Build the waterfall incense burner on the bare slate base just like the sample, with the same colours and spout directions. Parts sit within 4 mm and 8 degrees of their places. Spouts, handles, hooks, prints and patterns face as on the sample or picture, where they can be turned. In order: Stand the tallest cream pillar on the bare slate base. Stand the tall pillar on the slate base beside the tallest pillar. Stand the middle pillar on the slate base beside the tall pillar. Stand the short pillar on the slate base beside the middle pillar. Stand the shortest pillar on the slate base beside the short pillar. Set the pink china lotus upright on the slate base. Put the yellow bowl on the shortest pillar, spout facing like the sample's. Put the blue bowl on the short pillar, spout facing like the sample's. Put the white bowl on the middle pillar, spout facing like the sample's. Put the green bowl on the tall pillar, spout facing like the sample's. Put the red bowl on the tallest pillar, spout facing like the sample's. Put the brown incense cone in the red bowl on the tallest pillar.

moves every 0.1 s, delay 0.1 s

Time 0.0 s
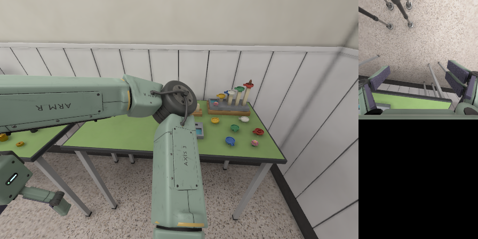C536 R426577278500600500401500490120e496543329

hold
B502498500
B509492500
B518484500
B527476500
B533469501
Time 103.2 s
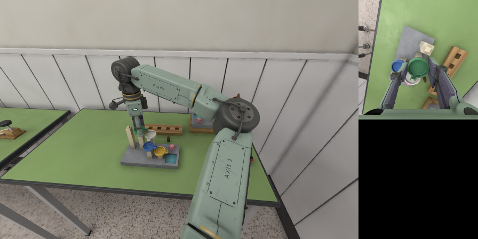C536 R457593364500600500469500595046e535553324

hold
hold
hold
hold
hold
R500492500
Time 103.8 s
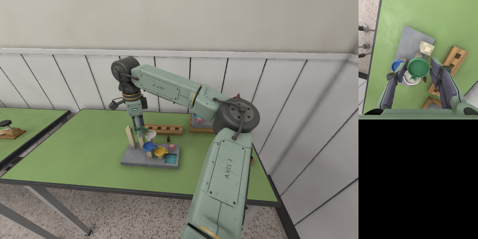C536 R457593364500600500469500595057e536553324

R501484500
R509476498
R520474497
R537481496
R549493494500499500505
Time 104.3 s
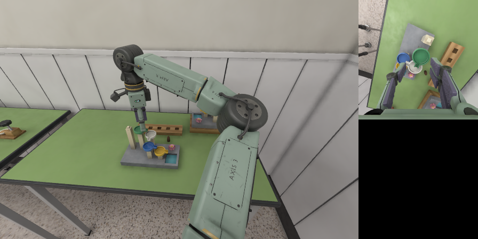C536 R463583364500600500469500595057e537549322

R556504494e542497470
R556510494499499499500e541497467
R555513493499499499500
R556515493499498500500
R555516494500498500500e532502464
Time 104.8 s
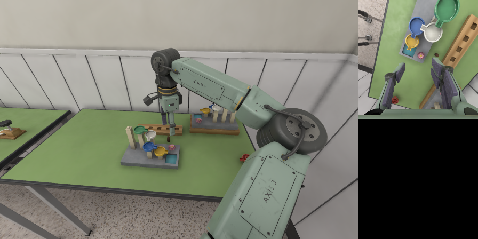C536 R492587360500600500467500594062e558549307

R555516493500498500500e529499462
R555515493500498499500
R554516494
R555516494499498500500e520501464
R555515493e517498464
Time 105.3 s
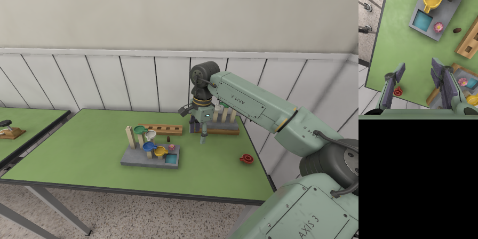C536 R519594357500600500464500593062e574554289

R555515493500498499500e516506467
R555516494
R554516494500498500500
R554517493
R553519493500498499500
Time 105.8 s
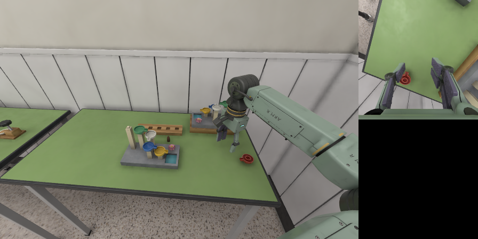C536 R552604354499600500460500592062e583558272

R550520494
R544521495500499499500
R534521496500499500500
R521519498
R509515499
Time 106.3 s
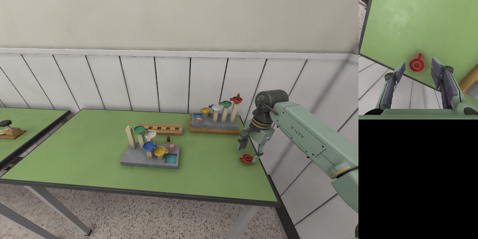C536 R575615351499600500458500591062e586565263

R502508500
hold
hold
R500504500
R501508501500499499500
